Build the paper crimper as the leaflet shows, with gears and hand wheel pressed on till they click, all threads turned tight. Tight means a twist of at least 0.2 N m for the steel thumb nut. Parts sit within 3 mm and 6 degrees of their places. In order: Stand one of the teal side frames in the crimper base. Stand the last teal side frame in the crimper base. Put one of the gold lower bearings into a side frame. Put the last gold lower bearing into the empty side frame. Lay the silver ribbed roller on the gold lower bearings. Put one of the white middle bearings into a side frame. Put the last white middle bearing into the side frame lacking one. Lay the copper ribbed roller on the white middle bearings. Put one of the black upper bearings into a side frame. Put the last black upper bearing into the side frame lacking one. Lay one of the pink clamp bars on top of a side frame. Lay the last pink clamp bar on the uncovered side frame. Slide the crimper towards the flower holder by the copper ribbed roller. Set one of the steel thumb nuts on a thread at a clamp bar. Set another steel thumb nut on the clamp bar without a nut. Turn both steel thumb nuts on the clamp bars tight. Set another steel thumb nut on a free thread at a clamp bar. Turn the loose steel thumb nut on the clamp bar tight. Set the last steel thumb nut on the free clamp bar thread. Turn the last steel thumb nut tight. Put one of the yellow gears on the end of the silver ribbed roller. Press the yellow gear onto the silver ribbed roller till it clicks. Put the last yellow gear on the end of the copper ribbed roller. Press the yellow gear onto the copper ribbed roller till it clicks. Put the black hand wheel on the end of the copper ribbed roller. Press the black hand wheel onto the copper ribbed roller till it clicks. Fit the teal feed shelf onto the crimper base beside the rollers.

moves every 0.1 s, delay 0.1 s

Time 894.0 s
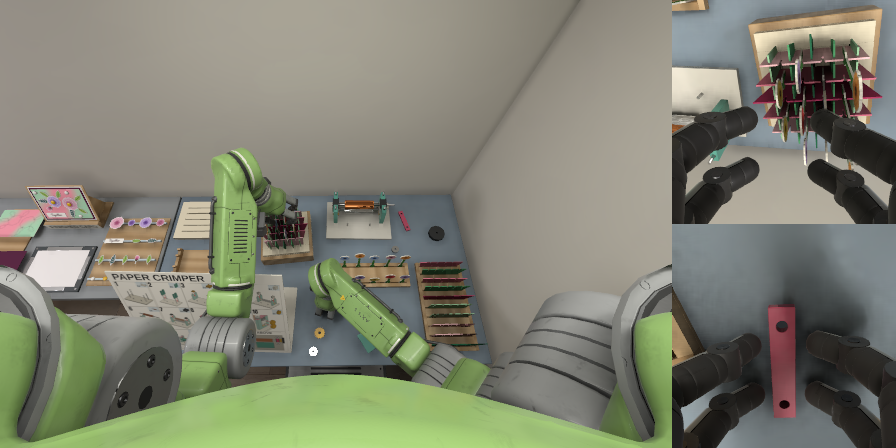C562 R493721297500600500472500404023t518481647i518520646m482520647r482481647e548644245 L460664343513597520401513505031t518523646i518476647m482476647r482524646e449631259 E500562

Rt500506500i500495500m500494500r500505500
Rt500506500i500495500m500494500r500505500
Rt500506500i500495500m500494500r500505500
Rt500501500i500499500m500499500r500506500
Rt500506497i500493497m500492497r500508497
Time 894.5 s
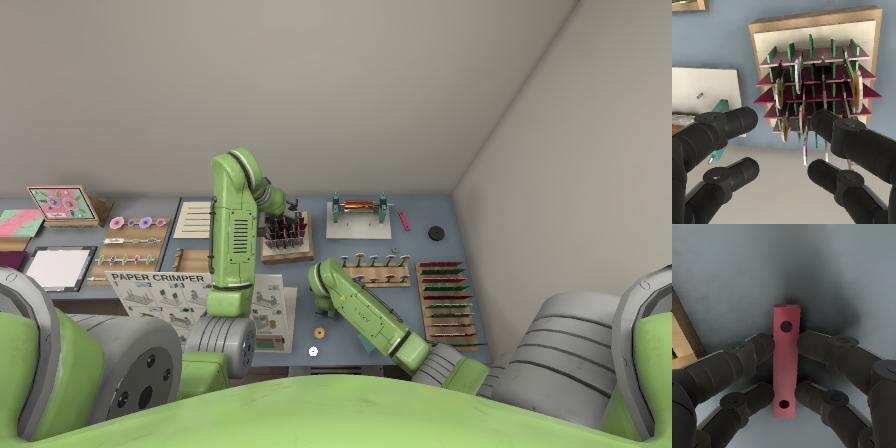C562 R493721297499600500472500404013t518487648i518516647m482514648r482485647e548644245 L460664343513597520401513505031t518523646i518476647m482476647r482524646e449631259 E500562

Rt500511495i500485494m500485493r500514493
Rt500515493i500479490m500478489r500519490
Ri500480491
Rt500510495i500485494m500484493r500512495
Ri500490496m500488495r500511495
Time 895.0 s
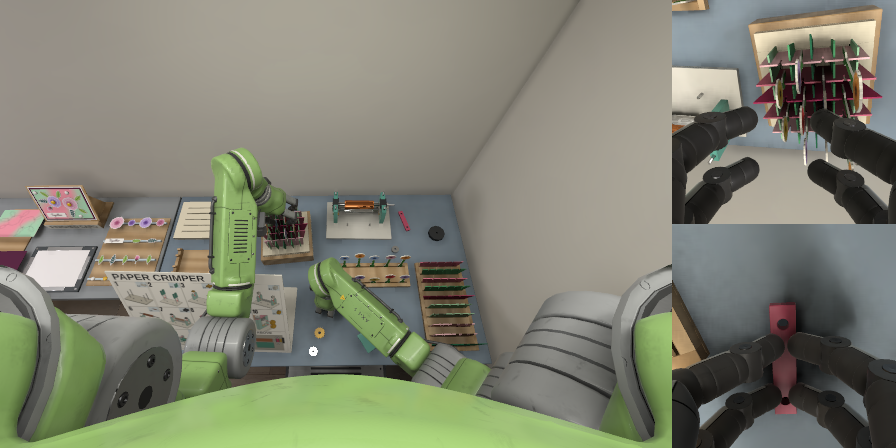C562 R493720298499600500472500404001t518493645i518510645m482510645r482490645e548644245 L460664343513597520401513505031t518523646i518476647m482476647r482524646e449631259 E500562

Rt500507497i500489496m500486495r500513495
Rt500508497i500487495m500485494r500514494
R501501499t500509496i500486494m500484493r500515493
R501493499i500485493m500483492r500516492
R501482499
R501469500
R502459501500502500500
R506449508501505500500
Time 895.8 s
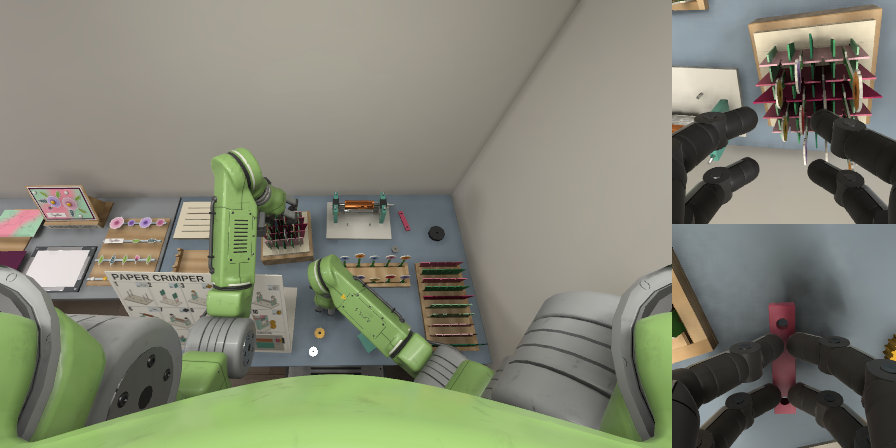C562 R493711297499600500472500404001t518493645i518510645m482510646r482490645e549643244 L460664343513597520401513505031t518523646i518476647m482476647r482524646e449631258 E500562

R512444517501509501500
R519446528502513502500
R525453539503517503500
R528464548503521504500
R529474554503525505500
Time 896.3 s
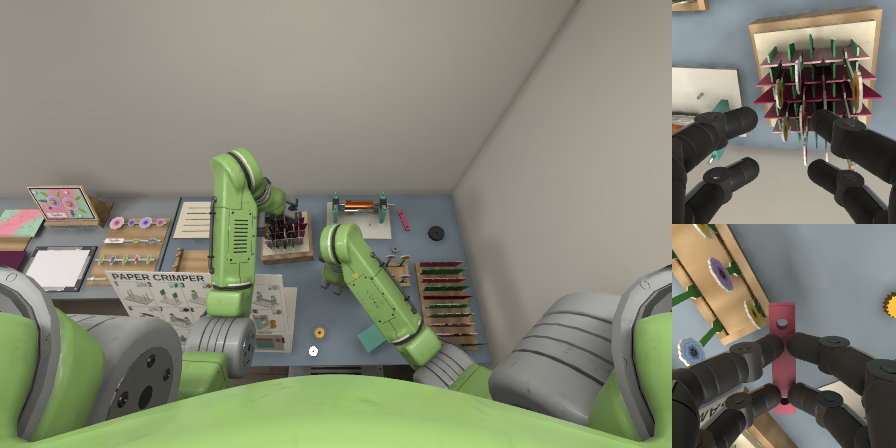C562 R502685312495600505452501413001t518493645i518510645m482510646r482490645e546640248 L460664343513597520401513505031t518523646i518476647m482476647r482524646e449631259 E500562

R529484559502527505500
R528493561501528504500
R527500562500529503500
R528505562499530501500
R529509561497529500500
